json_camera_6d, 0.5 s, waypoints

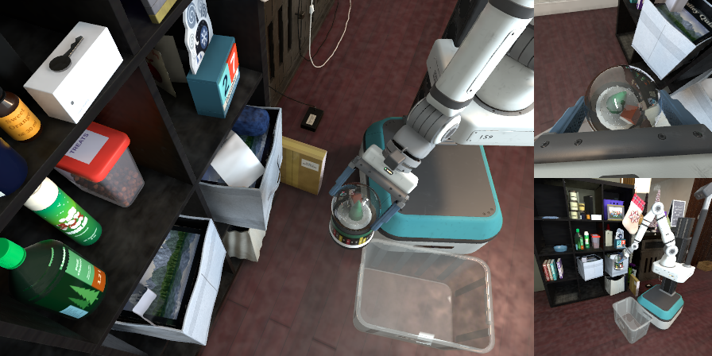R 182 59 769, -52 73 44, -75 -64 18, 99. Camera 1438, -5 -49 -87
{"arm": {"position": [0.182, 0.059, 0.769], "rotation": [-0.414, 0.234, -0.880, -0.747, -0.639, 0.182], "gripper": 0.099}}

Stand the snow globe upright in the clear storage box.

{"arm": {"position": [0.306, 0.175, 0.872], "rotation": [-0.486, 0.222, -0.845, -0.636, -0.754, 0.168], "gripper": 0.083}}
